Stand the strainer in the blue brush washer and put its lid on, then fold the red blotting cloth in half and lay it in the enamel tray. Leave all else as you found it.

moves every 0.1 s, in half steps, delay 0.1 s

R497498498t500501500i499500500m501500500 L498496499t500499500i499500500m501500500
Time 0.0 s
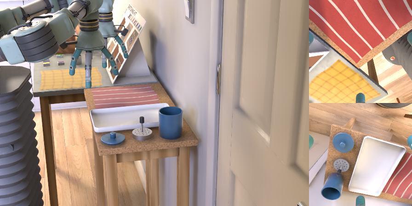C521 R453626637500600500502500600142t500418647i571541647m429541647e426581574 L455641733500600500499500400142t500582647i571459647m429459647e406590783

R497500494t500509500i492496500m508496500 L500496493500502500500t500491500i492505500m508505500
R497504485500496500500t500512500i490494500m510494500 L504496484500508500500t500488500i490506500m510506500
R500514468500492500500t500511500i491494500m509494500 L514494464500516500500t500489500i490506500m510506500
R500526447500488500500t500507499i491495499m509495499 L524490442500526500500t500492500i491505500m509505500
R503536426500484500500t500506500i491495500m509495500 L532486424501534498500t500494500i490505500m510506500
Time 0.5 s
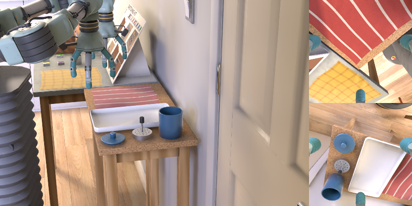C521 R453627635500600500499500600124t500430647i561535647m439535647e426582572 L456641731500600500494500400125t500570647i561465647m439465647e408590781

R502542411500482500500t500505500i491495500m509495500 L536484413501542498500t500495500i490505500m510505500
R503542410501480498500t500506500i490494500m510494500 L536484413501542498500t500495500i491506500m510505500
R499540417500482500500t500507500i490494500m510494500 L534486416500540500500t500493500i491506500m510506500
R500532436500486500500t500508500i490494500m510494500 L527488433500532500500t500492500i490506500m510506500
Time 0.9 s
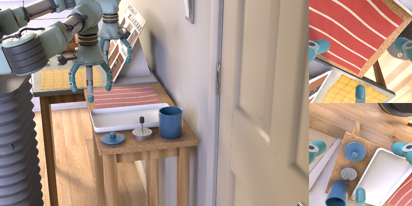C521 R454635621500600500489500599102t500437647i550529647m450529647e420586560 L463638716500600500471500404102t500563647i549471647m451471647e418586770

R499520458500490500500t500508500i490494500m510494500 L521492452498524499500t500492500i490506500m510506500
R500510477t500508500i490494500m510494500 L509494475t500492500i490506500m510506500
Rt500508500i490494500m510494500 L503496490498506499500t500492500i490506500m509506500
Rt500509500i494497500m506497500 Lt500492500i495503500m505503500
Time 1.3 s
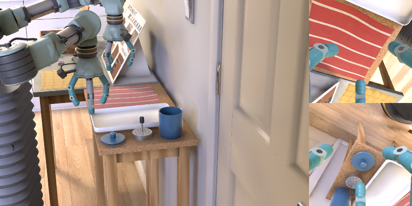C521 R454640611500600500481499598077t500447647i538522647m462522647e416590552 L467637706500600500456500410077t500553647i538478647m463478647e423584761

Rt500512500i495497500m505497500 L497498501t500489500i496502500m504502500
Rt500512500i496498500m504498500 Lt500488500
R497498501t500502499i498499499m502499499 Lt500496499i492504498m508504498
Rt500508498i486492496m513492496 Lt500487496i481511493m519511493
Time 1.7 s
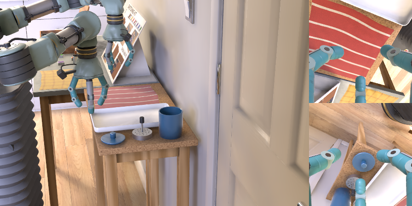C521 R454640611500600500481500598057t500461647i530518647m470518647e416590552 L467637706500600500455500411059t500540647i532482647m469482647e423584761

Rt500505500i499499500m501499500 Lt500497500i501500500m499500500
R495496501t500509498i492495497m509495497 L495496501m493496502
Rt500501501i506503502m495503502 Li510494503
hold
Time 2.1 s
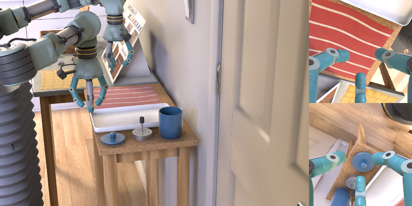C521 R454640611500600500481500598042t500468646i524514645m476514645e416590552 L467637706500600500455500411047t500534646i526485646m474485646e423584761

Lt500501500
hold
hold
B501500501
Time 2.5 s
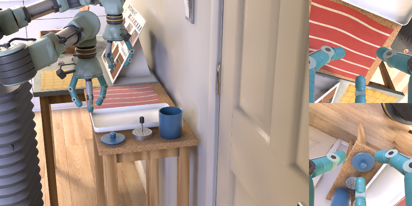C521 R453640611500600500481500598049t500467647i529516647m472516647e416590552 L467637706500600500455500411055t500536647i530482646m469482647e423584761

L498496499 B507500505
B518501511
B530502518
R508502502 B540502524
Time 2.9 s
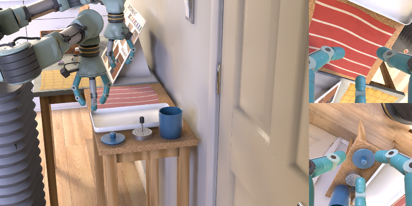C521 R458639613501600500479500598049t500467647i529516647m472516647e421590553 L469636708501600500456500410055t500536647i530482646m469482647e425584762

B546502528
B547503529
B544503528
L489492503501500498500 B537502524
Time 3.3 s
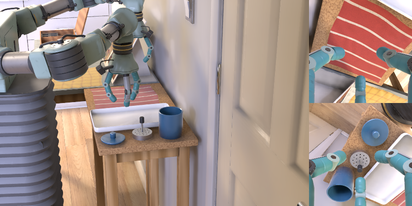C521 R482641624499600500472500596049t500467647i529516647m472516647e446590561 L486637720499600500464499407055t500536647i530482646m469482647e435584769

B527502517
B515501509
hold
hold
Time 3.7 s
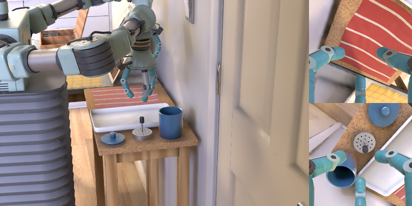C521 R492640631500600500468500595049t500467647i529516647m472516647e463589567 L492637727500600500468500405055t500536647i530482646m469482647e440584775

L496496495
hold
hold
hold
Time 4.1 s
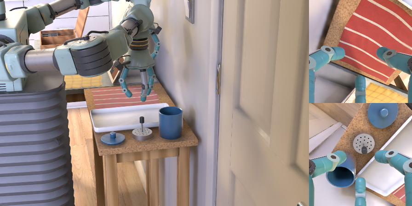C521 R491640631500600500468500595049t500467647i529516647m472516647e463589567 L491637726500600500468500405055t500536647i530482646m469482647e440584775

hold
hold
hold
hold
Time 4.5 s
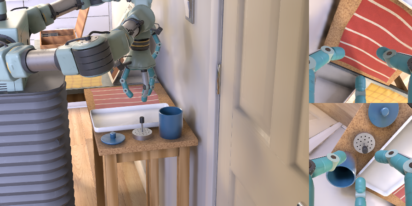C521 R492640631500600500468500595049t500467647i529516647m472516647e463590567 L492637726500600500468500405055t500536647i530482646m469482647e441584775

hold
R498508503t500505500i495497500m505497500
R498520508t500511500i490495500
R497542512t500507500i495497500m505497500
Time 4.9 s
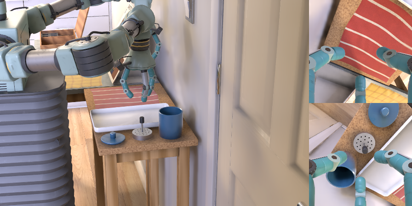C521 R492641631500600500468500595044t500470647i526515647m474515647e463590567 L492637726500600500468500405055t500536647i530482646m469482647e441584775

R499558518t500505500i494497500m505497500
R498566520t500501499i498499499m502499499
R499562518t500507498i491495497m508495497
R498554511t500502500i498499500m503499500
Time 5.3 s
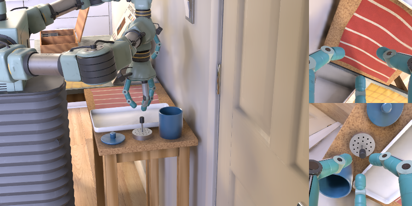C521 R492651634500600500468500595031t500477646i520512647m479512646e465596569 L492637726500600500468500405055t500536647i530482646m469482647e441584775

R497548505t500504498i493496497m507496497
R497538501t500498501i502501501m499501501
R497528501
R498516499i504502502
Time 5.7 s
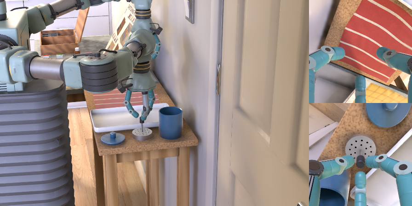C521 R492660635500600500468500595022t500480645i516509645m483510645e466602570 L492637726500600500468500405055t500536647i530482646m469482647e441584775

hold
hold
hold
R498500499t500504500i496498500m503498500
R500504500i495497500m504498500
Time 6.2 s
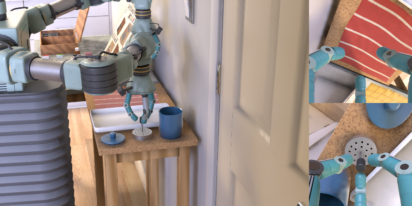C521 R492662635500600500468500595027t500478646i518511647m482511646e466603570 L492637726500600500468500405055t500536647i530482646m469482647e441584775

Rt500505500i495497500m504498500
Rt500504500i495497500m504498500
Rt500504500i495497499m504497500
Rt500504500i495497499m504497500
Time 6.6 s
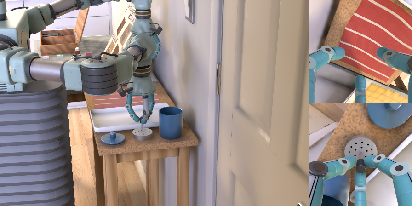C521 R492663635500600500468500595015t500484646i513507647m486508646e466604570 L492637726500600500468500405055t500536647i530482646m469482647e441584775

Rt500505500i499500500m504497500
Rt500502499i496498498m504498498
Rt500507496i489494494m510494494
Rt500508495i487492492m512493492
Ri488493493m511494493
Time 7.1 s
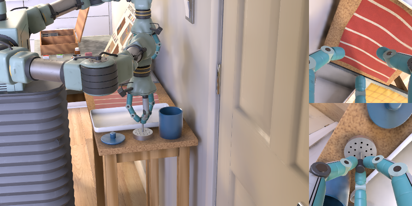C521 R492663635500600500468500595011t500486647i511506647m488507647e466604570 L492637726500600500468500405055t500536647i530482646m469482647e441584775

hold
hold
R497486501t500508496
R497474501
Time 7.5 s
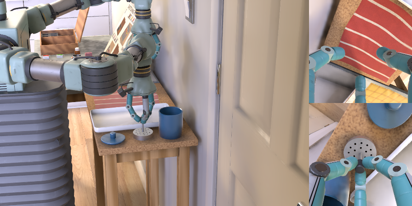C521 R492663635500600500468500595010t500487646i511506646m488507646e466604570 L492637726500600500468500405055t500536647i530482646m469482647e441584775

R497448501
R498428499t500509496i487493493m511494494
R498408499t500509495m512493493
R500400500t500510495i487493492
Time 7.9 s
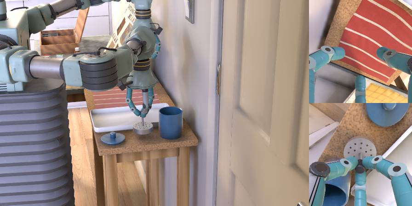C521 R492655635500600500468500595010t500487646i511506646m488507646e466599570 L492637726500600500468500405055t500536647i530482646m469482647e441584775

R511402502i487492492
R528412504m513493493
R556444507i486492492
R580474509m513493492
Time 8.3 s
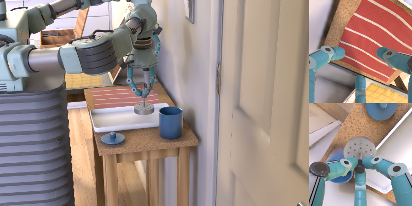C521 R494638636500600500468500595009t500487646i510506646m488507646e465588572 L492637726500600500468500405055t500536647i530482646m469482647e441584775

R592496509t500511494i486492491m514493492
R585500509i485491490m515492491
R563498506t500512494
R539498504
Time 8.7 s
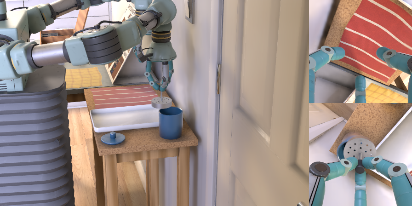C521 R510636637499600500468499595009t500487646i510506646m489507646e468585581 L492637726500600500468500405055t500536647i530482646m469482647e441584775

R518496501
hold
hold
hold
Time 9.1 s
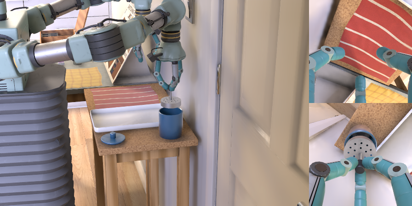C521 R515636638500600500468500595009t500487646i510506646m489507646e469585584 L492637726500600500468500405055t500536647i530482646m469482647e440584775

R497508501
R496518502
R496534502
R497546501
R497556501
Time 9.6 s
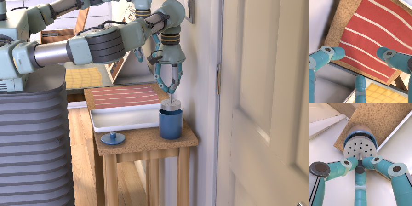C521 R515639638500600500468500595009t500487646i510506646m489507646e470587584 L492637726500600500468500405055t500536647i530482646m469482647e440584775

R497560501
R497554501
R498548499
R497538498
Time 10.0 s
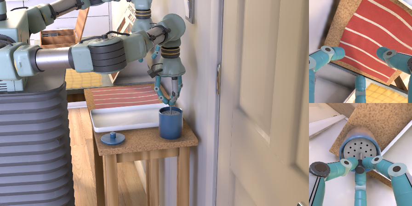C521 R515650638500600500468500595009t500487646i510506646m489507646e471594583 L492637726500600500468500405055t500536647i530482646m469482647e441584775

R496532500
R496526500
R497522501
hold
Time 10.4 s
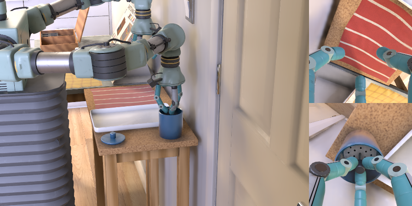C521 R515657638500600500468500595009t500487646i510506646m489507646e471598582 L492637726500600500468500405055t500536647i530482646m469482647e441584775

R498504499
hold
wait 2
Rt500509496i489493494m511494494
R497494501t500503499i496497498m504498498
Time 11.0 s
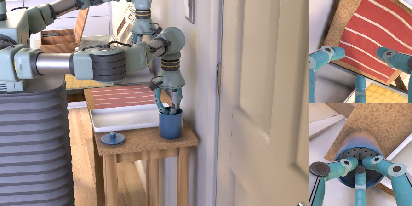C521 R515659638500600500468500595009t500487646i510506646m489507646e471600582 L492637726500600500468500405055t500536647i530482646m469482647e440584775

R497484501t500499500i501500500m499500500
R496470500t500498500i502501500m498501500
R482452495t500497500i502502500m497502500
R464444491t500496499i503502499m497502499
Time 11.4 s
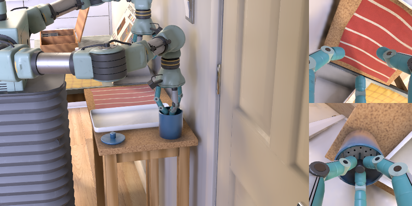C521 R515657638500600500468500595013t500485646i512507647m487507646e471598582 L492637726500600500468500405055t500536647i530482646m469482647e440584775

R430454481t500488500i511507500m490506500
R402478474t500485500i515509500m486508500
R383498467
R379508465t500494500
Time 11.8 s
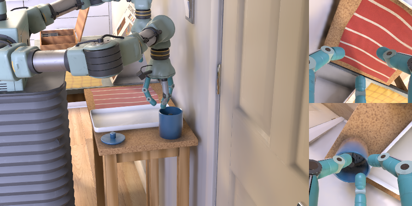C521 R505649636500600500468500595034t500474646i521512646m478513646e468594575 L492637727500600500468500405055t500536647i530482646m469482647e440584775

R381518466
R383526470
R391532472t500499500i501500500
R402532474
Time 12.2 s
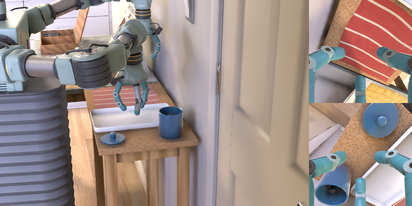C521 R483652630501600500468500595049t500468646i528516646m472516646e462597563 L492637726500600500468500405055t500536647i530482646m469482647e441584775

R426524480
R450514487
R473506494
hold
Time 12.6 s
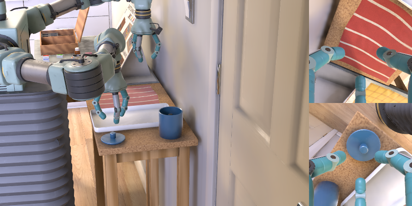C521 R469657626501600500468500595050t500467646i528516646m471516646e458602557 L492637726500600500468500405055t500536647i530482646m469482647e441584775

hold
hold
R499508502t500503500i497498500m503499500
R500520504500498500500t500504500i496498500m503498500
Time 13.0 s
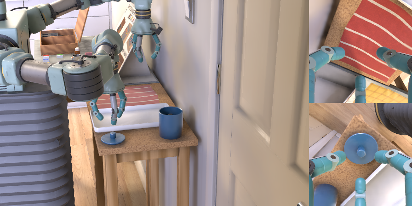C521 R468657626500600500468500595050t500467646i528516646m471516646e457602556 L492637726500600500468500405055t500536647i530482646m469482647e441584775

R501538505t500504500i496498500
R503550506t500504500i496498500m503498500
R501554505t500504500i496498500m503498500
R500548504t500504500
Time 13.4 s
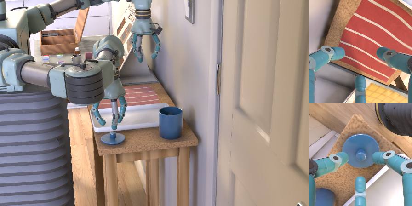C521 R468663627500600500467500594041t500472646i524514646m475515646e458606557 L492637726500600500468500405055t500536647i530482646m469482647e441584775

R499538502m503498500
R498530499t500502499i496498498m503498499
R498516499t500500501i499500500m501499500
Rt500503499i496498499m503498499
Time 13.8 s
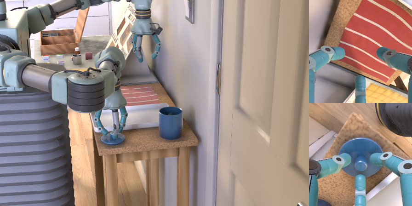C521 R468672627500600500467500594033t500476646i521512646m478512646e458611558 L492637726500600500468500405055t500536647i530482646m469482647e441584775

Rt500507498i491495497m508496497
R497498501t500499500i502501501m500500501
hold
Rt500501501i504502502m499501502
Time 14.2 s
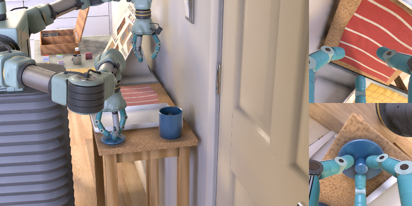C521 R469673627500600500467500594023t500480645i516509645m483510644e458612558 L492637726500600500468500405055t500536647i530482646m469482647e441584775

Rt500503501m503499501
Rt500504500m504498500
Rt500504500m504498500
Rt500505500i501500500m504497500
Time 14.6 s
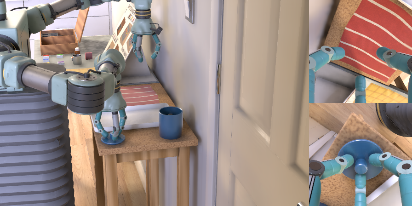C521 R468673627500600500467500594026t500480646i520512647m482510647e458612558 L492637726500600500468500405055t500536647i530482646m469482647e441584775

Rm504497500
Rt500504500m504497500
Rt500505500m500500499
Rt500503499i496498499m504498498
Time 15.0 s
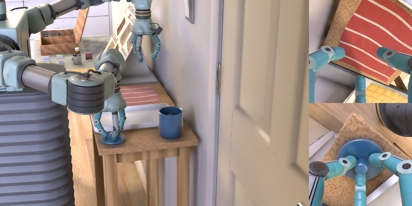C521 R468673627500600500467500594021t500484647i521512647m486508647e458612558 L492637726500600500468500405055t500536647i530482646m469482647e441584775

Rt500505496i491495496m509495495
Rt500503497i492496497
Rt500504498i494497498
Rt500506498i493496497m508495496
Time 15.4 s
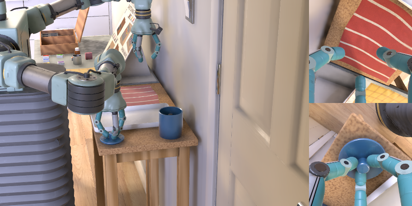C521 R468673627500600500467500594015t500487645i517509645m488507646e458612558 L492637726500600500468500405055t500536647i530482646m469482647e441584775

Rt500507497i491496496m510494495
Rt500507497i490495496
hold
hold
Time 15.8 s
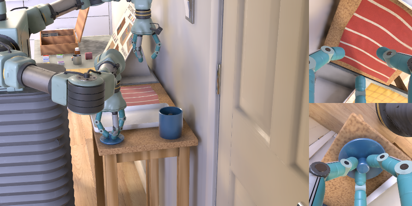C521 R468673627500600500467500594014t500487646i517509645m488507646e458612558 L492637726500600500468500405055t500536647i530482646m469482647e441584775

hold
R500496500
hold
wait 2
R497486501
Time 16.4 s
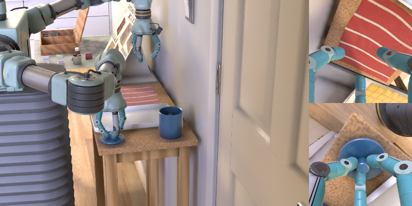C521 R469673627500600500467500594014t500487646i517509646m488506646e458612558 L492637726500600500468500405055t500536647i530482646m469482647e441584775

R499472502
R503446502
R511428504
R533418510t500508496i488494494m512493494
